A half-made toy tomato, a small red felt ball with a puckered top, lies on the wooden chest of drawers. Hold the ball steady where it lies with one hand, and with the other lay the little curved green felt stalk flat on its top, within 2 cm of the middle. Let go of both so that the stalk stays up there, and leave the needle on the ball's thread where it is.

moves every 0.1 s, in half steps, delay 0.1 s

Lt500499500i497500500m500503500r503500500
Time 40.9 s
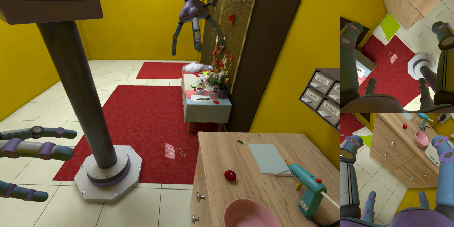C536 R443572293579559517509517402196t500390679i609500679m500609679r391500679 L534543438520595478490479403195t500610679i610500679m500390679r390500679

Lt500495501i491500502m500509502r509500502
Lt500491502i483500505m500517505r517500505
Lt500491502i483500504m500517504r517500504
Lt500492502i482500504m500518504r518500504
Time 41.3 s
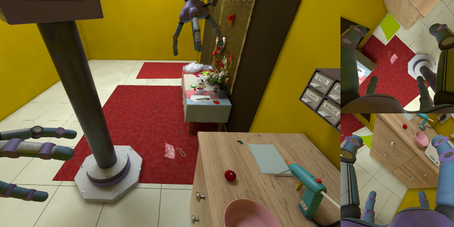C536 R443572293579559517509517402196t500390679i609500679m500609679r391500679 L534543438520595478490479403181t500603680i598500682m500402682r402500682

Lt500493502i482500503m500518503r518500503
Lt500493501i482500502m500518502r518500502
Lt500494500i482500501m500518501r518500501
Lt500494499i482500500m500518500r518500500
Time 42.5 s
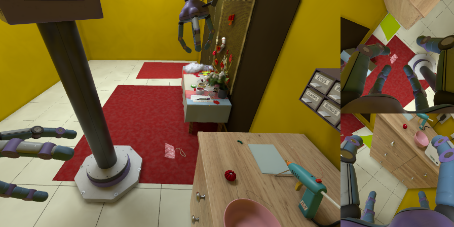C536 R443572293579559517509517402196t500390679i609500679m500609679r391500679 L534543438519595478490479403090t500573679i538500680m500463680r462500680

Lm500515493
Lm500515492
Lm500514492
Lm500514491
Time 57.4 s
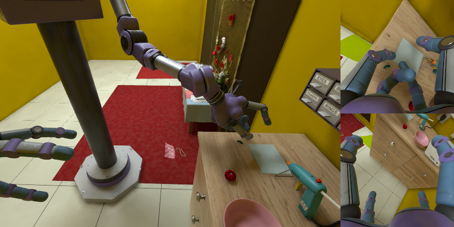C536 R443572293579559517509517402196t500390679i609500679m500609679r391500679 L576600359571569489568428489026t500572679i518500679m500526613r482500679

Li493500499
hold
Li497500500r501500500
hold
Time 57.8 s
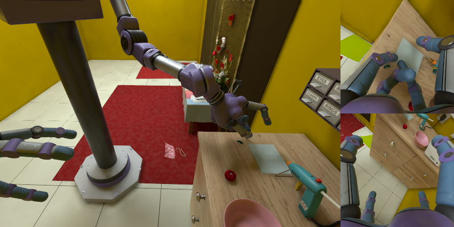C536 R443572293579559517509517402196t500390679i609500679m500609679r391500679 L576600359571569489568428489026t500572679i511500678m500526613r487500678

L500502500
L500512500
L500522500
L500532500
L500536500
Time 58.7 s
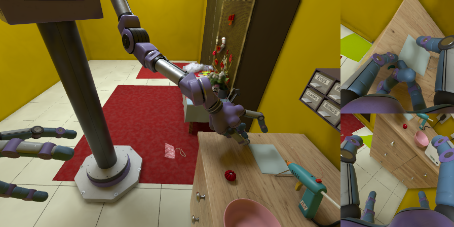C536 R443572293579559517509517402196t500390679i609500679m500609679r391500679 L576609359571569489568428489026t500572679i510500679m500526613r487500679

L500500500
hold
hold
L500502500
hold
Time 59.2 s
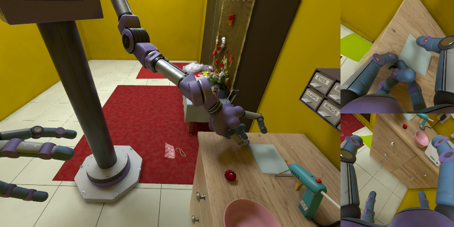C536 R443572293579559517509517402196t500390679i609500679m500609679r391500679 L575610359571569489568428489026t500572679i510500679m500526613r487500679

L500502500
L500502500
L500504500
hold
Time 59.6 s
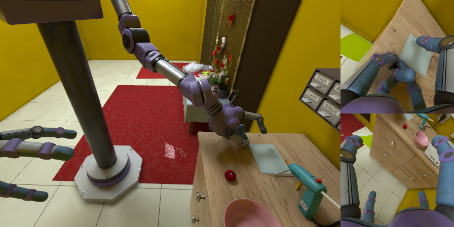C536 R443572293579559517509517402196t500390679i609500679m500609679r391500679 L575610359571569489568428489026t500572679i510500679m500526613r487500679

L500502500
L500502500
L500504500
hold
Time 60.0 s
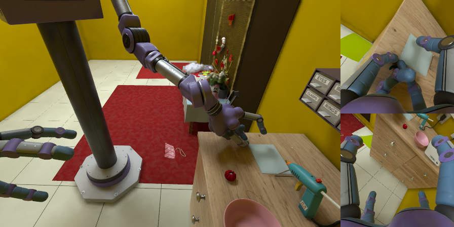C536 R443572293579559517509517402196t500390679i609500679m500609679r391500679 L575611359571569489568428489026t500572679i510500679m500526613r487500679

hold
Lr501499501
Li500499500
L496502501i500498501r502499501
L488500502i500499500r500498501
L480500504500502502500
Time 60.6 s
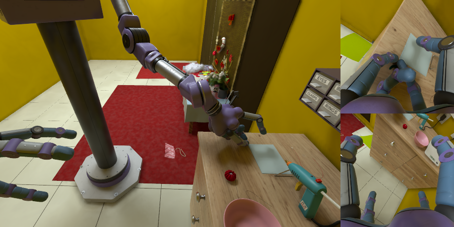C536 R443572293579559517509517402196t500390679i609500679m500609679r391500679 L575611359571569489568428489026t500572679i510500679m500526613r489501680

L477502505500508502500r498497499
L479502506500516500500r495497500
L479502508500522500500i500501500r493497501
L482502512500526500500r493498501
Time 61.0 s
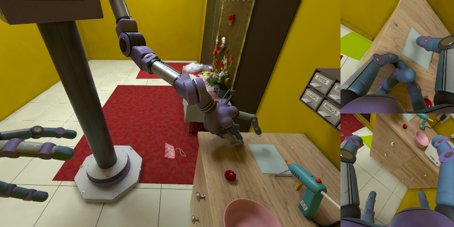C536 R443572293579559517509517402196t500390679i609500679m500609679r391500679 L570611360570570483568428484026t500572679i509500679m500526613r487500679

L482502512500528500500r496498501
L480502512500528500500r500498500
L484502511498524500500r505498500
L493502508498514500500r507498499
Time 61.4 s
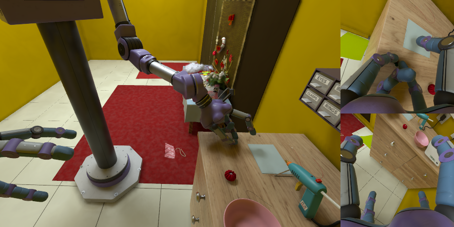C536 R443572293579558517509517402196t500390679i609500679m500609679r391500679 L566611362565570470563428471026t500572679i509500679m500526613r484500679

L498502502r507498499
Lr508497498
hold
L498500502500502500500r502497498
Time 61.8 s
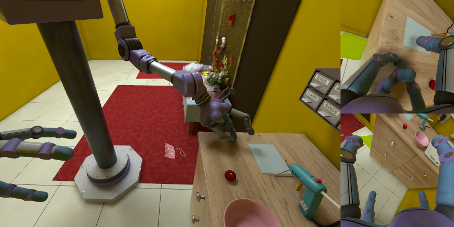C536 R443572293579559517509517402196t500390679i609500679m500609679r391500679 L565611362564570467562428469026t500572679i510500679m500526613r491500679

L495500505500510500500r497498499
L491500508502516500500r493498501
L491502508502516500500r491501502
L493500506500512500500r490502503
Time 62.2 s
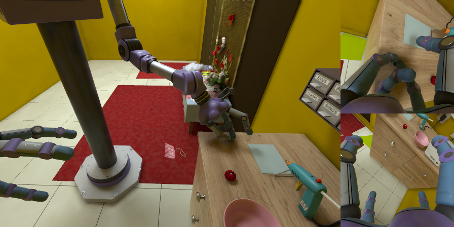C536 R443572293579559517509517402196t500390679i609500679m500609679r391500679 L564611363561570463559428463026t500572679i510500679m500526613r489499678

L496498503r491503504
L500492500500504502500r496502503
L504486497503504505500r503500501
L506480499508504511500r507499498
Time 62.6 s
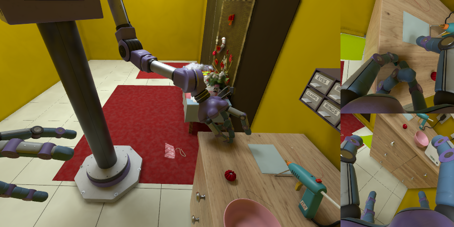C536 R443572293579559517509517402196t500390679i609500679m500609679r391500679 L563610364559570460558429460026t500572679i510500679m500526613r480502682

L504480499511504516500
L504480497514506520500r504499498
L502480500519508525500
L502478500524510528500
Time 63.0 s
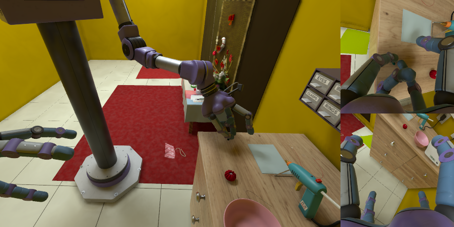C536 R443572293579559517509517402196t500390679i609500679m500609679r391500679 L563606363548580465564440452026t500572679i510500679m500526613r487500679

L502476498525510530500
L504476497523508530500
L504476497522508526500
L502480500519508523500
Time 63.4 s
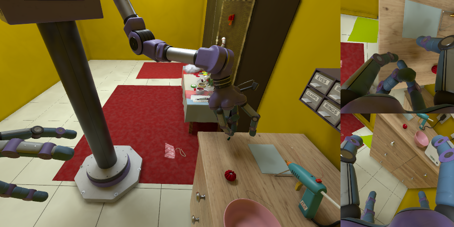C536 R443572293579559517509517402196t500390679i609500679m500609679r391500679 L563602364531592475570460441026t500572679i510500679m500526613r487500679

L502486500514506518500
L502490500511504512500
L500494498506502507500
hold
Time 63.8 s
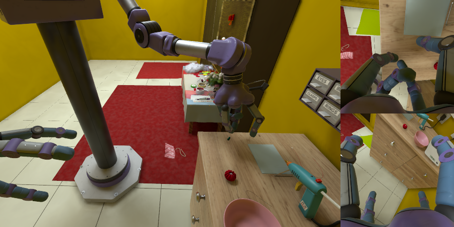C536 R443572293579559517509517402196t500390679i609500679m500609679r391500679 L563599364517597484571477433026t500572679i510500679m500526613r487500679

hold
hold
Lt500504501i512500505m500496513r489500504
Lt500513502i551500512m500470548r459500511
Lt500526502i592500503m500415570r406500501
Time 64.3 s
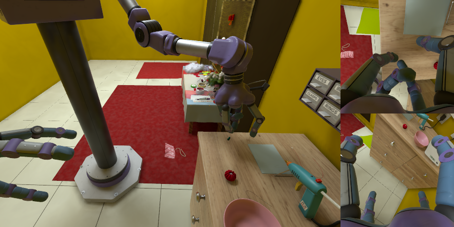C536 R443572293579559517509517402196t500390679i609500679m500609679r391500679 L563599364516597485571478433028t500573679i512500680m500525615r486500680

Lt500529500i616500477m500391554r391500483
Lt500522498i588500469m500404522r410500469
Lt500512498i546500476m500444499r455500477
Li517500487m500466493r484500488
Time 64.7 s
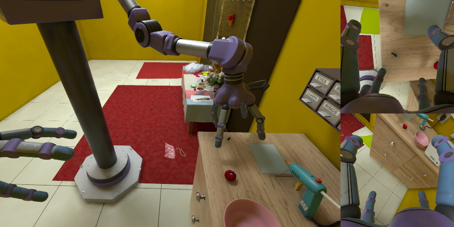C536 R443572293579559517509517402196t500390679i609500679m500609679r391500679 L563599364516597485571477433160t500604680i627500672m500425686r375500674

Lt500503499i508500493m500481495r494500495
Lr493500494
Lr494500495
hold
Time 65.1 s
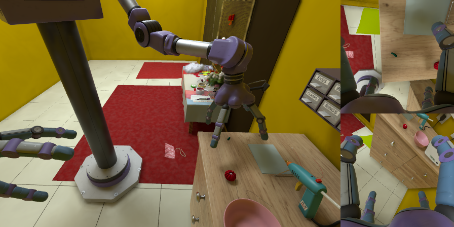C536 R443572293579559517509517402196t500390679i609500679m500609679r391500679 L563599364516597485571477433195t500610679i644500659m500392679r358500661

hold
Lr499500499
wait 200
Rt500502499i499500499r501500499
Rt500510503i486500504r514500504
Rt500527508i483500505r517500505
Rt500527507i485500505r515500505
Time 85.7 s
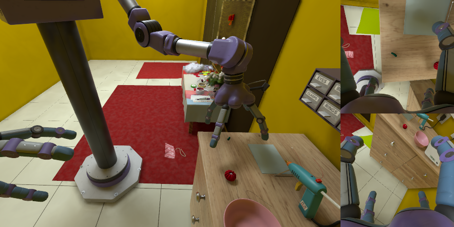C536 R443572293579559517509517402196t500394679i606500679m500609679r394500679 L563599364516597485571477433195t500610679i645500658m500391679r355500659

Rt500528505i482500503r518500503
Rt500532500i482500503r518500503
Rt500535496i482500502r518500502
Rt500535493i482500501r518500501
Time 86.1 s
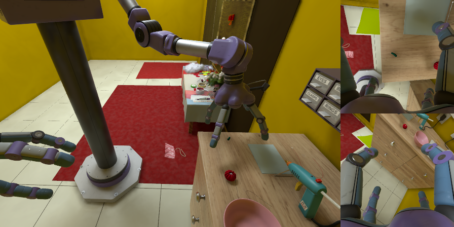C536 R443572293579559517509517402165t500425687i587500685m500609679r413500685 L563599364516597485571477433195t500610679i645500658m500391679r355500659

Rt500533489i482500500r518500500
Rt500531485i482500499r518500499
Rt500528484i482500498r518500498
Rt500522488i483500498r517500498
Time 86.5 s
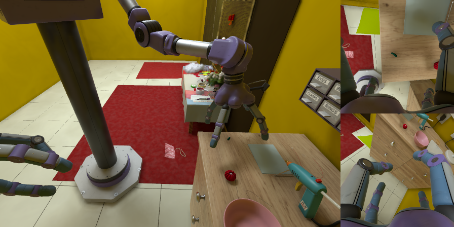C536 R443572293579559517509517402114t500476675i562500686m500609679r438500686 L563599364516597485571477433195t500610679i645500658m500391679r355500659

Rt500517491i483500497r517500497
Rt500516491i483500496r517500496
Rt500516490i483500495r517500495
Rt500515489i484500494r516500494
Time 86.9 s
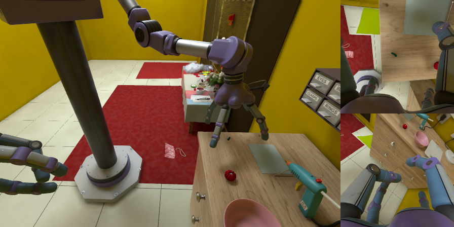C536 R443572293579559517509517402087t500503660i541500682m500609679r459500682 L563599364516597485571477433195t500610679i645500658m500391679r355500659

Rt500516482i484500494r516500494
Rt500517479i485500493r515500493
Rt500515480i485500492r515500492
Rt500509485i486500492r514500492
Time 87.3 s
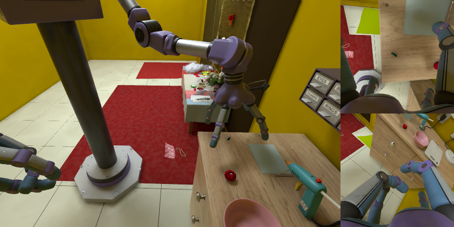C536 R443572293579559517509517402066t500524640i521500675m500609679r479500675 L563599364516597485571477433195t500610679i645500658m500391679r355500659

Rt500505490i486500491r514500491
Rt500502493i487500490r513500490
Rt500501495i487500490r513500490
Ri487500490r513500490
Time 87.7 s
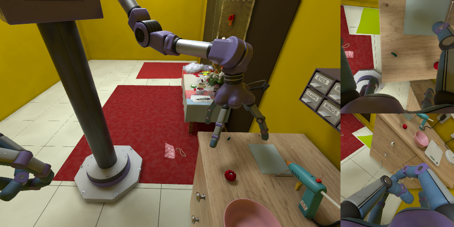C536 R443572293579559517509517402056t500534624i508500667m500609679r492500667 L563599364516597485571477433195t500610679i645500658m500391679r355500659

Ri487500490r513500490
Rt500500501
Rt500500501
Ri487500490r513500490
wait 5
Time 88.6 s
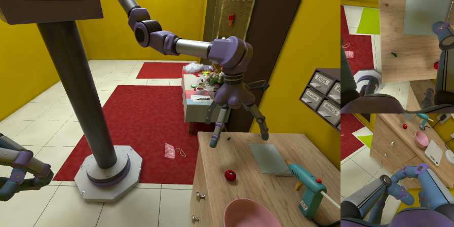C536 R443572293579559517509517402056t500534622i507500666m500609679r493500666 L563599364516597485571477433195t500610679i645500658m500391679r355500659

hold
hold
hold
hold
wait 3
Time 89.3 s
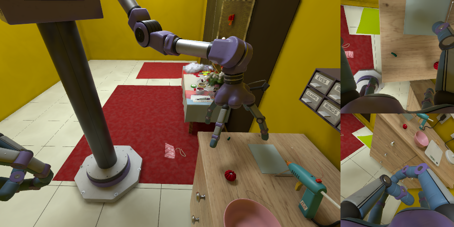C536 R443572293579559517509517402056t500534622i507500666m500609679r493500666 L563599364516597485571477433195t500610679i645500658m500391679r355500659

hold
hold
hold
hold
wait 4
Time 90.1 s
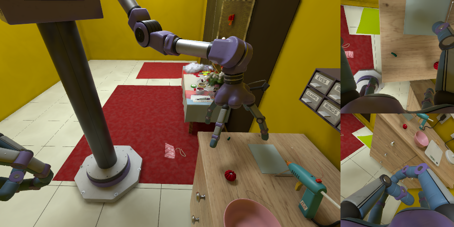C536 R443572293579559517509517402056t500534622i507500666m500609679r493500666 L563599364516597485571477433195t500610679i645500658m500391679r355500659

hold
hold
hold
hold
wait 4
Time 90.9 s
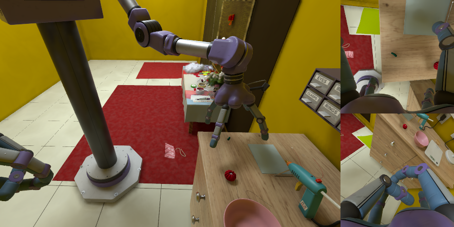C536 R443572293579559517509517402056t500534622i507500666m500609679r493500666 L563599364516597485571477433195t500610679i645500658m500391679r355500659

hold
hold
hold
hold
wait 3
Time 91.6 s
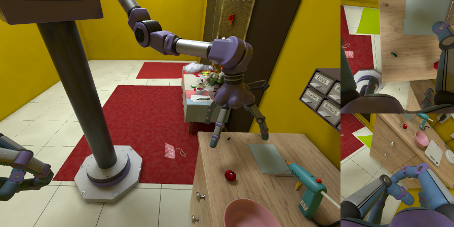C536 R443572293579559517509517402056t500534622i507500666m500609679r493500666 L563599364516597485571477433195t500610679i645500658m500391679r355500659

hold
hold
hold
hold
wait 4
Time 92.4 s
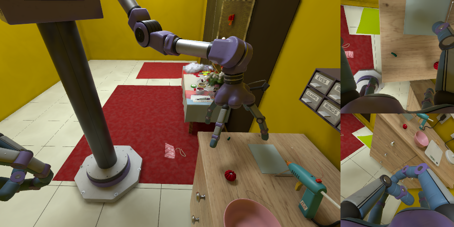C536 R443572293579559517509517402056t500534622i507500666m500609679r493500666 L563599364516597485571477433195t500610679i645500658m500391679r355500659

hold
hold
hold
hold
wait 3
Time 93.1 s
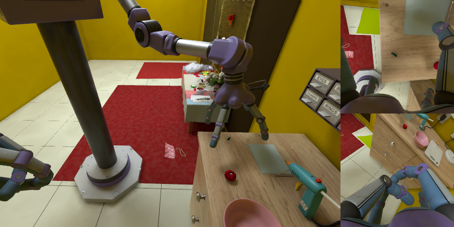C536 R443572293579559517509517402056t500534622i507500666m500609679r493500666 L563599364516597485571477433195t500610679i645500658m500391679r355500659

hold
hold
hold
hold
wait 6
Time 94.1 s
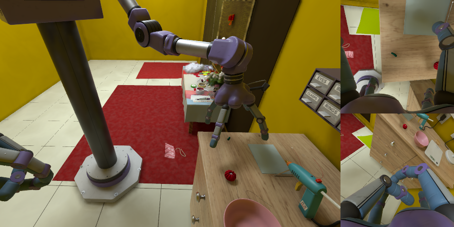C536 R443572293579559517509517402056t500534622i507500666m500609679r493500666 L563599364516597485571477433195t500610679i645500658m500391679r355500659

hold
hold
hold
hold
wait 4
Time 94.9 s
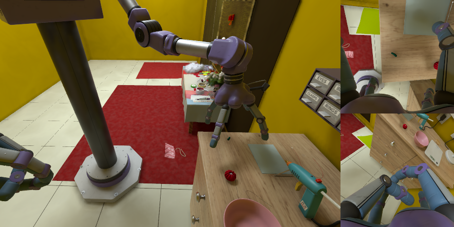C536 R443572293579559517509517402056t500534622i507500666m500609679r493500666 L563599364516597485571477433195t500610679i645500658m500391679r355500659

hold
hold
hold
hold
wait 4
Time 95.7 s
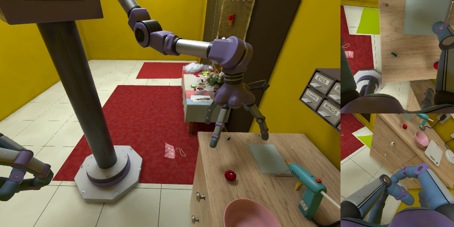C536 R443572293579559517509517402056t500534622i507500666m500609679r493500666 L563599364516597485571477433195t500610679i645500658m500391679r355500659

hold
hold
hold
hold
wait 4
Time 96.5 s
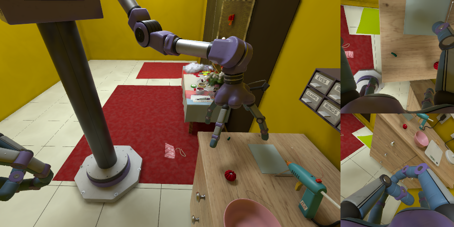C536 R443572293579559517509517402056t500534622i507500666m500609679r493500666 L563599364516597485571477433195t500610679i645500658m500391679r355500659

hold
hold
hold
hold
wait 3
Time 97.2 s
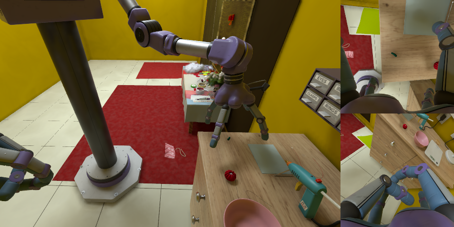C536 R443572293579559517509517402056t500534622i507500666m500609679r493500666 L563599364516597485571477433195t500610679i645500658m500391679r355500659

hold
hold
hold
hold
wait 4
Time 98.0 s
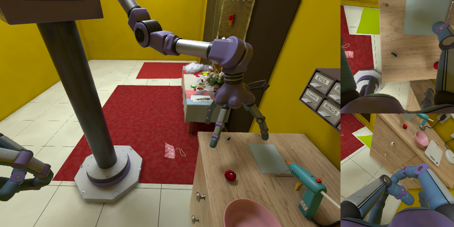C536 R443572293579559517509517402056t500534622i507500666m500609679r493500666 L563599364516597485571477433195t500610679i645500658m500391679r355500659

hold
hold
hold
hold
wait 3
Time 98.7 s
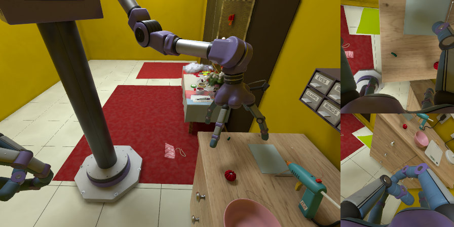C536 R443572293579559517509517402056t500534622i507500666m500609679r493500666 L563599364516597485571477433195t500610679i645500658m500391679r355500659

hold
hold
hold
hold
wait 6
